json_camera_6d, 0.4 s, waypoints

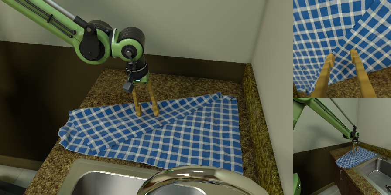R 3 46 901, 18 76 62, -97 4 23, 43. Camera 1555, 0 -81 -59
{"arm": {"position": [0.003, 0.046, 0.901], "rotation": [-0.154, 0.647, -0.747, -0.971, 0.038, 0.234], "gripper": 0.043}}

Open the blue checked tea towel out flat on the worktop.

{"arm": {"position": [-0.130, 0.111, 0.850], "rotation": [-0.201, 0.718, -0.666, -0.978, -0.105, 0.182], "gripper": 0.047}}
